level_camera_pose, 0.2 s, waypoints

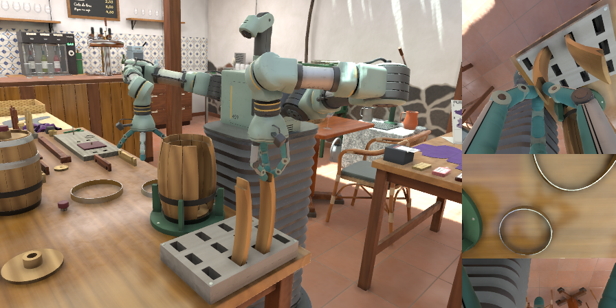R -314 395 1251, 0 100 0, -18 0 98, 142, tips 0 -108 127, 96 55 129, -95 55 129. L 100 292 788, 8 99 8, -76 11 -64, 4, tips 0 14 147, 6 -6 144, -6 -6 144. Base. Camera 545, 1 30 95, 100 -3 0
R421599563500600500482500598142t500500500i500500500m500500500 L525573447508599508424511436004t500500500i500500500m500500500 B500500500

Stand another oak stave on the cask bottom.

Rt500499499m499500499 L525573447509599508424512436011t500477486i480514483m520514483
